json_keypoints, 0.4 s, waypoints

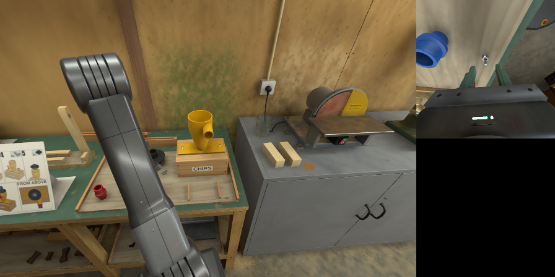R 481 152 64, -5 34 -94, -99 -13 0, 45. Base. Camera -86 -24 729, 76 -23 -60, -29 -96 0
{"arm": {"points": [486.6, 111.3, 176.6, 513.5, 156.4, 63.8, 448.7, 147.9, 64.0]}, "base": [0.0, 0.0, 0.000]}

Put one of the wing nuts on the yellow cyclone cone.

{"arm": {"points": [486.3, 110.0, 142.8, 511.5, 154.3, 29.8, 449.6, 146.1, 30.0]}}
